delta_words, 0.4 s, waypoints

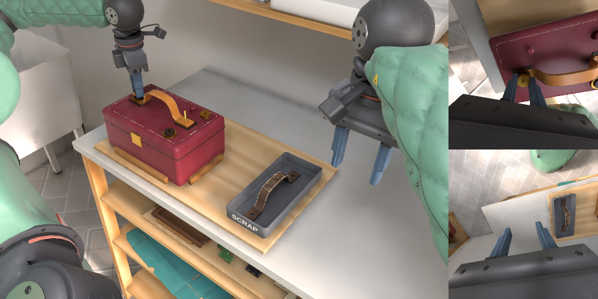R 192 396 451, 0 100 0, -77 0 64, 50. L -231 537 923, 0 100 0, 42 0 -91, 23. Camera 708, -1 63 78, 100 1 0

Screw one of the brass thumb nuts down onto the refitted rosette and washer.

R right 0 L right 0 cw 17 open 13
